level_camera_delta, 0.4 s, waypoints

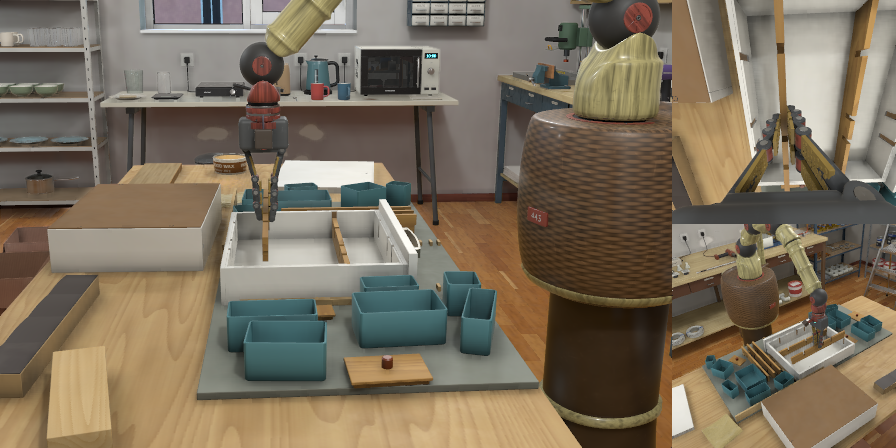R -135 378 1469, 0 100 0, 100 0 8, 9. Base. Camera 509, 0 27 96, 100 0 0

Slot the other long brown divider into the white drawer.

R499518500500500501491 B500500500
